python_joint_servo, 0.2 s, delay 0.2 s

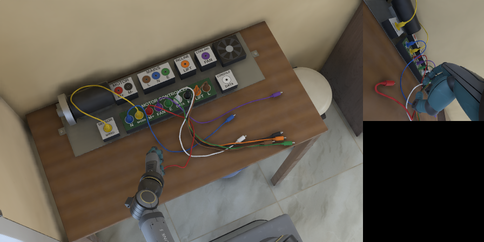R joints -105 62 -78 110 7 36 48, 457 179 92, 13 -45 -88, 94 -22 25, 10, tips 15 23 91, 15 56 91, 5 36 63. Torso joints 493. Base. Camera 90 265 1424, 32 -13 -94, -41 -91 -1
arm.servo_j([-1.824, 1.087, -1.355, 1.924, 0.131, 0.631, 0.843])
arm.gripper.move(0.010)
arm.move_thumb(0.015, 0.023, 0.091)
arm.move_index(0.015, 0.056, 0.091)
arm.move_middle(0.005, 0.036, 0.063)
torso.move(0.493)
base.move(0.000, 0.000, 0.000)

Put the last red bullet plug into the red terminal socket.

arm.servo_j([-1.818, 0.984, -1.298, 2.005, 0.022, 0.394, 0.619])
